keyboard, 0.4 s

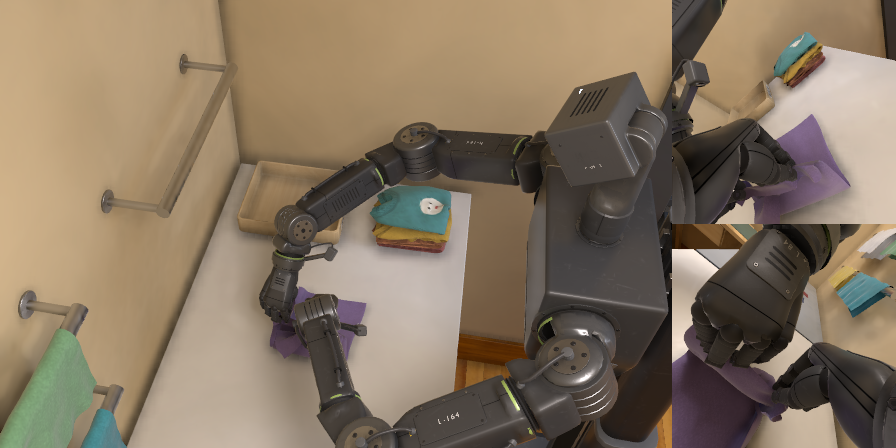R -102 1216 829, 0 100 0, -36 0 -93, 0, tips 12 33 105, 17 43 106, 3 41 106, -11 38 102, -23 39 91. L -13 1217 804, 0 100 0, -6 0 -100, 0, tips 11 -31 106, 16 -42 105, 4 -41 107, -11 -38 102, -23 -40 91. Base. Camera 2121, 0 75 67, 100 0 0

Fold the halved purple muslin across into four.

R> d7 f6 w24 L> d7 f6 w25
